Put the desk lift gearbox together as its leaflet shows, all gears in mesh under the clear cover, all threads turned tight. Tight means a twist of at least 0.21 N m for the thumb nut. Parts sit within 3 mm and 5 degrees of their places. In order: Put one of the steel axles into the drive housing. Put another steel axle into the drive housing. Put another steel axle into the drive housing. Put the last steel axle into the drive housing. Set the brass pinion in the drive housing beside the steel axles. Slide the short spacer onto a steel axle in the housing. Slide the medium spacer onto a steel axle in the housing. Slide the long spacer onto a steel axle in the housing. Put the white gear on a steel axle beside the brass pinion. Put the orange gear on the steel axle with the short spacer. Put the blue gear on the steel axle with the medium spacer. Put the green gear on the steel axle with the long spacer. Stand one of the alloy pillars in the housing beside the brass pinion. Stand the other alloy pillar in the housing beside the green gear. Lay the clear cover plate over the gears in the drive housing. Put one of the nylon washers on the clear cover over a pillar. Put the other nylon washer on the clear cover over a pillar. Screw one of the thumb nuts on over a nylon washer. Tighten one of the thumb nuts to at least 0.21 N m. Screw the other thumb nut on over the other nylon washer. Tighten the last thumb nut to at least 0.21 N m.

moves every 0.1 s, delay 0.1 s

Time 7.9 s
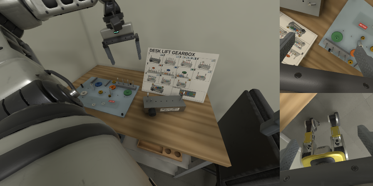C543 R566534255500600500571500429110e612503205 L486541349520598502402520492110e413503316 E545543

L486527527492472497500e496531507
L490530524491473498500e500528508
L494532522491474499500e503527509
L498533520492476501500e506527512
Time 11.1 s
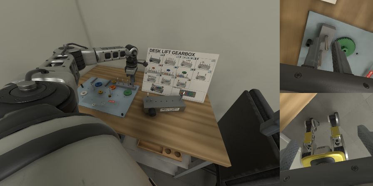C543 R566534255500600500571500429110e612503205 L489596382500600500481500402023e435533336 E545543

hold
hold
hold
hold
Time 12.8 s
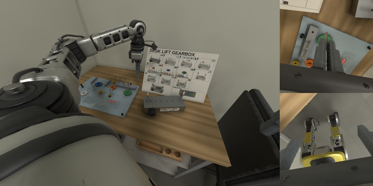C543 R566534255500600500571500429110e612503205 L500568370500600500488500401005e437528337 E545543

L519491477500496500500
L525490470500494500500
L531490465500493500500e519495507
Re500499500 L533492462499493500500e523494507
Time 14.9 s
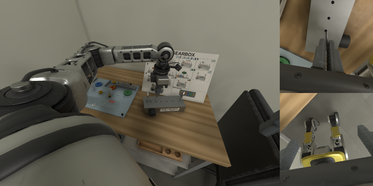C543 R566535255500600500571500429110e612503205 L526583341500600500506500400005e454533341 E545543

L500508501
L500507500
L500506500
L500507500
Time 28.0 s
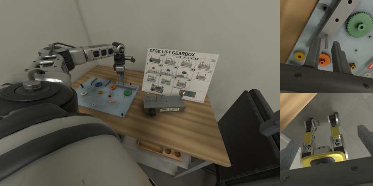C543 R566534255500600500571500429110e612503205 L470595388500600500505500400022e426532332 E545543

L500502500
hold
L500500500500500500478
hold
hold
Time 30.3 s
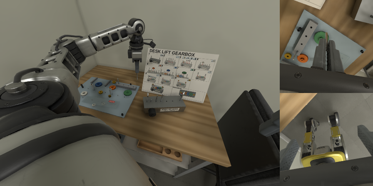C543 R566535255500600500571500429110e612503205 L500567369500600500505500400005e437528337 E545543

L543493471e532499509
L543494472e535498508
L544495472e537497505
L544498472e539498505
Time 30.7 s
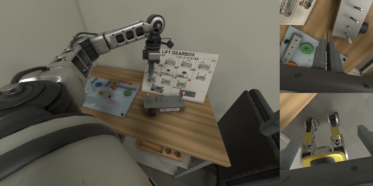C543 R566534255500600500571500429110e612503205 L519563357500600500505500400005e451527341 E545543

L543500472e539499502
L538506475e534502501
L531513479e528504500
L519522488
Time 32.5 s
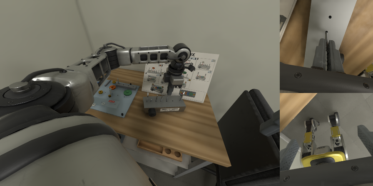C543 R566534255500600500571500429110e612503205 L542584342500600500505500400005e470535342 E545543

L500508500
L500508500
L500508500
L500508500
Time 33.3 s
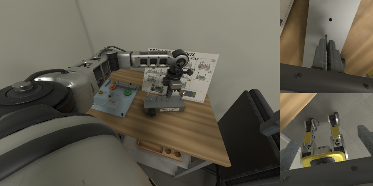C543 R566534255500600500571500429110e612503205 L542590342500600500505500400005e470537342 E545543

hold
hold
hold
hold
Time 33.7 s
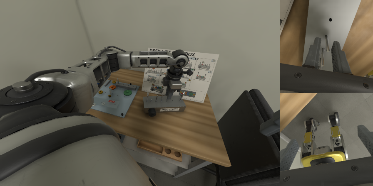C543 R566534255500600500571500429110e612503205 L542590342500600500505500400022e470537341 E545543

hold
hold
hold
L500492500
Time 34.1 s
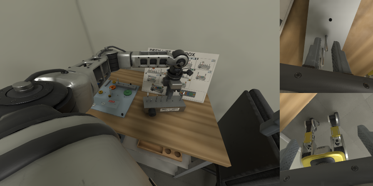C543 R566534255500600500571500429110e612503205 L542590342500600500505500400022e470537341 E545543

L500484500
L499474501
L496470502
L487474508
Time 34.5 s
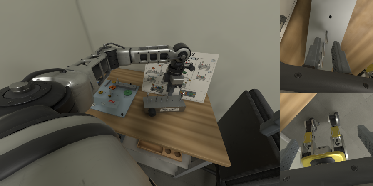C543 R566534255500600500571500429110e612503205 L542582342501600500505500400022e470535342 E545543

L476483515
L465492522
L459498525
L457501526
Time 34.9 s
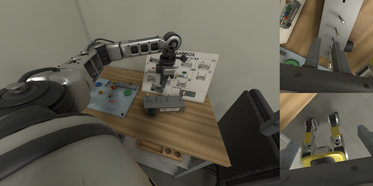C543 R566534255500600500571500429110e612503205 L530575349500600500505500400022e461531342 E545543

L456501527
L456501527
L456501527
L457501527
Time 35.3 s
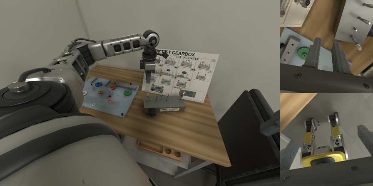C543 R566534255500600500571500429110e612503205 L511576361501600500505500400022e444531339 E545543

L457501527
L456502527
L456502527
L456501526
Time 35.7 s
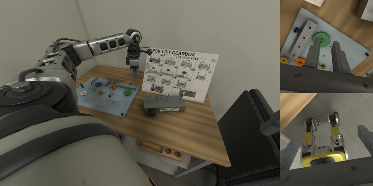C543 R566534255500600500571500429110e612503205 L492576372500600500505500400022e432530335 E545543

L457501526
L458503526
L459505526
L461509524
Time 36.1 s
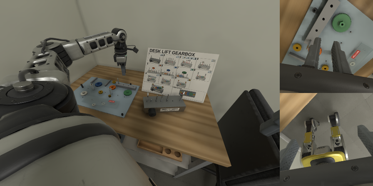C543 R566534255500600500571500429110e612503205 L473577384501600500505500400022e425529331 E545543

L467514520
L478516513
L489515507
L497509502
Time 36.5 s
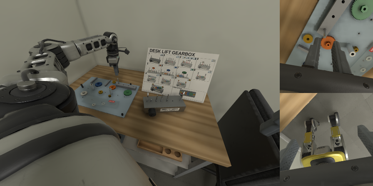C543 R566534255500600500571500429110e612503205 L461583391500600500505500400022e423529330 E545543

L500504500
hold
hold
L500507500
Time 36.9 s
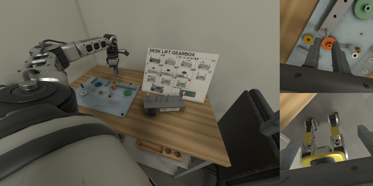C543 R566534255500600500571500429110e612503205 L461585391500600500505500400022e423529330 E545543

L500514501
L500519501
L500520500
L500518499
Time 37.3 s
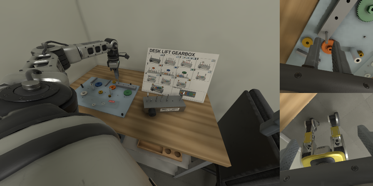C543 R566534255500600500571500429110e612503205 L461591391500600500505500400022e423530330 E545543

L500514500
L500508500
hold
L500500500
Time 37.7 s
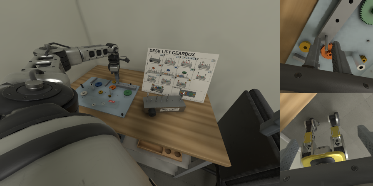C543 R566534255500600500571500429110e612503205 L461596391500600500505500400022e424531330 E545543

L500500500500500500478
hold
hold
hold
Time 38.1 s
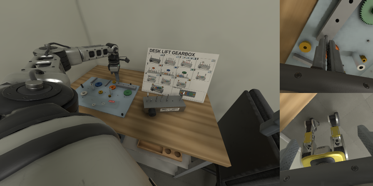C543 R566534255500600500571500429110e612503205 L461596391500600500505500400005e424531330 E545543

hold
hold
L500493500
L500486500
L500479500
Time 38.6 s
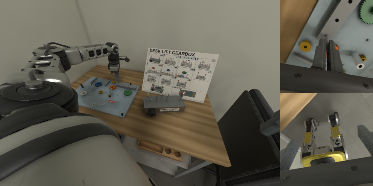C543 R566534255500600500571500429110e612503205 L461594391500600500505500400005e424531330 E545543

L502476500
L508475497
L515476492
L527478485e503495503
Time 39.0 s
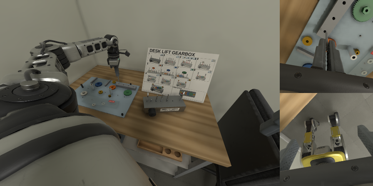C543 R566534255500600500571500429110e612503205 L463584390500600500505500400005e423530330 E545543

L537480479e506496505
L543483476e511497508
L545485476
L545485476
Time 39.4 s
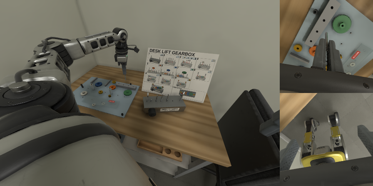C543 R566534255500600500571500429110e612503205 L479576381500600500505500400005e426528332 E545543

L545485476
L544486475
L545486475
L545486475
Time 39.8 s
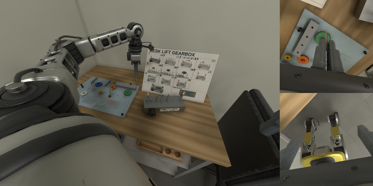C543 R566534255500600500571500429110e612503205 L498570371500600500505500400005e435528336 E545543

L545487475
L545488476
L546489476e537494508
L546492475500499500500
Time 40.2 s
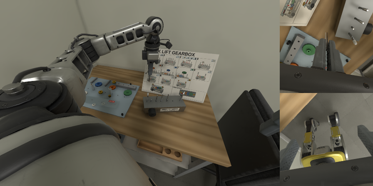C543 R566534255500600500571500429110e612503205 L518564360500600500505500400005e449528341 E545543

L546495475
L546498475
L545500475
L541505477
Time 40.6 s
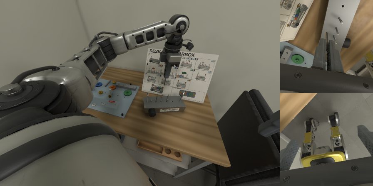C543 R566535255500600500571500429110e612503205 L538563349500600500506500400005e467526342 E545543

L535512481
L522522488
L510529495
L502531499
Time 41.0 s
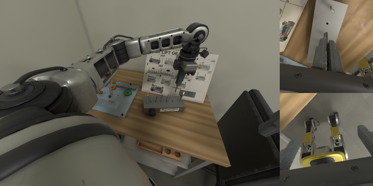C543 R566535255500600500571500429110e612503205 L551570343500600500506500400005e480528341 E545543

L500530499
L500526500
L500520500
L499511501
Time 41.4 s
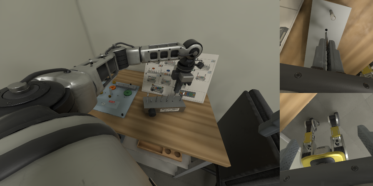C543 R566535255500600500571500429110e612503205 L551582342500600500506500400005e479534340 E545543

L500504500
L500500500
hold
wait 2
L500504500
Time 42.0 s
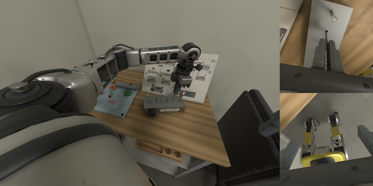C543 R566535255500600500571500429110e612503205 L551584342500600500506500400005e479535340 E545543

L500507500
L500509500
L500507500
L500507500
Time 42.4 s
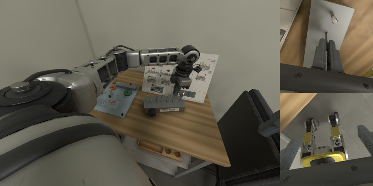C543 R566535255500600500571500429110e612503205 L551586342500600500506500400005e479536340 E545543

L500508500
L500509500
L500508500
L500505500
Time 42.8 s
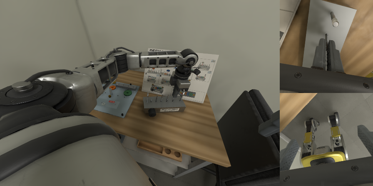C543 R566535255500600500571500429110e612503205 L551590342500600500506500400005e479538340 E545543

hold
hold
L500501500500500500517
hold
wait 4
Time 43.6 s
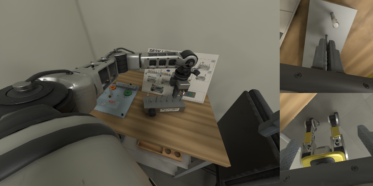C543 R566535255500600500571500429110e612503205 L551590342500600500506500400006e479538340 E545543

hold
hold
hold
hold
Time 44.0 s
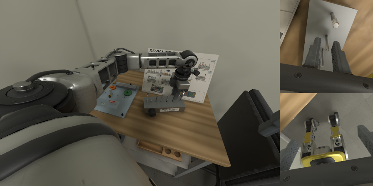C543 R566535255500600500571500429110e612503205 L551591342500600500506500400022e479538340 E545543

hold
L500491500
L500481500
L498472501
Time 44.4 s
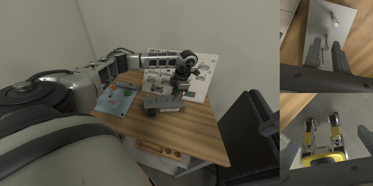C543 R566535255500600500571500429110e612503205 L551589342500600500506500400022e479538340 E545543

L493469501500499500506
L479475504500495500500
L464486507500491500500
L454494510500488500500
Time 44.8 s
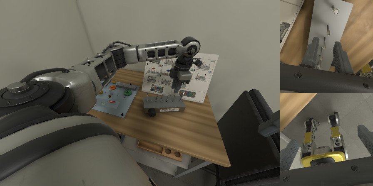C543 R566535255500600500571500429110e612503205 L547578343500600500509500400028e475533341 E545543

L448499510499486501500
L446500510499486501500
L446500510500486500500
L446501510500485500500
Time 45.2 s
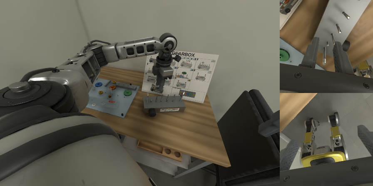C543 R566535255500600500571500429110e612503205 L525576347500600500528500404028e454532341 E545543

L446503511500485501500
L446504511499485501500
L447505511499485500500
L447507510500486500500
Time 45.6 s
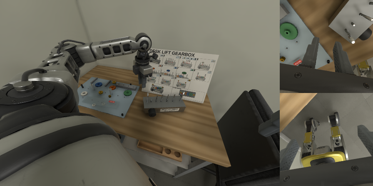C543 R566535255500600500571500429110e612503205 L502577352500600500549500413028e432531335 E545543

L447509510500486500500
L447510510500485501500
L447511511500485501500e469492472
L448512511500486500500e472495473
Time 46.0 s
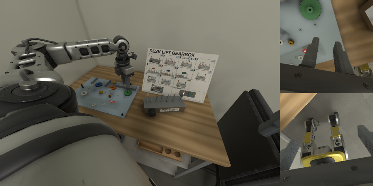C543 R566535255500600500571500429110e612503205 L479581356500600500567500425028e415526323 E545543

L449514510500486500500
L454517509500486500500
L460522507500488501500
L474521506500493500500
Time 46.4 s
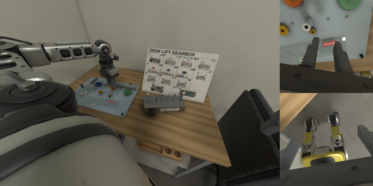C543 R566534255500600500571500429110e612503205 L457586360500600500581500441028e405523312 E545543

L487518503500497500500
L496511501
L499504500
hold
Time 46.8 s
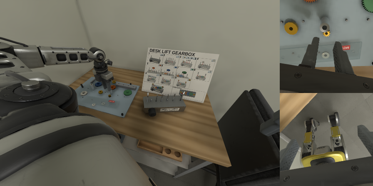C543 R566534255500600500571500429110e612503205 L450594362500600499585500447028e403522310 E545543

hold
L500506499
L500513499
L501518499
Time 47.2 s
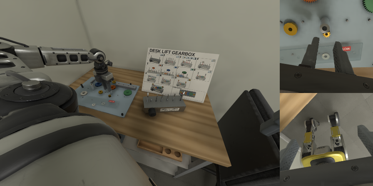C543 R566534255500600500571500429110e612503205 L450596362500600500585500447028e403522310 E545543

L501520500
L500521500
L499520499
L500518500
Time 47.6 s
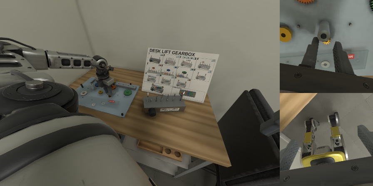C543 R566534255500600500571500429110e612503205 L450604361500600500585500447028e405522312 E545543

L500514500
L500508500
hold
hold
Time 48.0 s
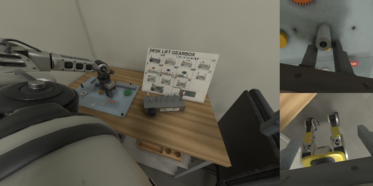C543 R566534255500600500571500429110e612503205 L450609361500600500585500447028e406523314 E545543

L500499500500500500472
hold
L500500500
hold
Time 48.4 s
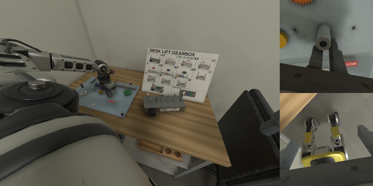C543 R566534255500600500571500429110e612503205 L450609361500600500585500447013e406523314 E545543

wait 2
L500492500
L501483500
L502471500
L504464499e494499492
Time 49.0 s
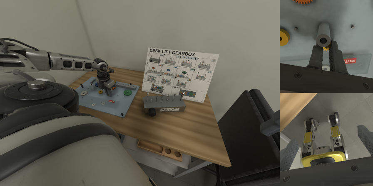C543 R566534255500600500571500429110e612503205 L450606361500600500585500447013e405522313 E545543

L515464495500505500500e497502496
L527468491500510500500
L536475489500515500500
L539480488500517500500
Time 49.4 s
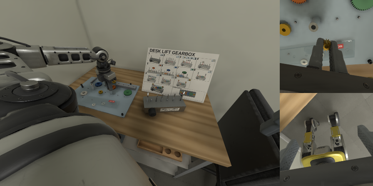C543 R566534255500600500571500429110e612503205 L456591359500600500581500441013e404522311 E545543

L541484488499518500500
L541485488499518500500
L542486487500519500500
L542486487500519500500
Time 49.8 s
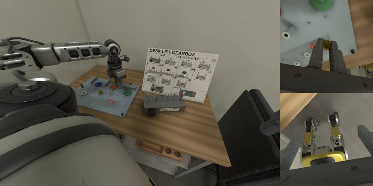C543 R566534255500600500571500429110e612503205 L473583354500600500562500422013e411525319 E545543

L542487487500518500500
L542488487500518500500
L542490487500519500500e533503523
L542491487500519499500
